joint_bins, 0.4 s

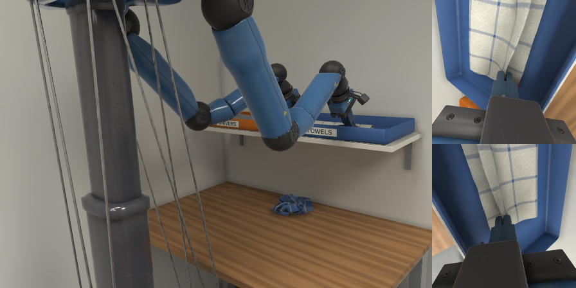R joints 0 24 99 0 -88 -90, 678 -214 395, 58 0 -82, 82 0 58, 2. L joints -25 32 87 -14 -86 -68, 678 -2 394, 57 0 -82, -82 0 -57, 2. Torso joints 844. Camera -565 -806 623, 69 69 -20, 70 -71 -5

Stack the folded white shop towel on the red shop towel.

128 123 131 128 130 128 6 127 123 131 127 129 129 0 128
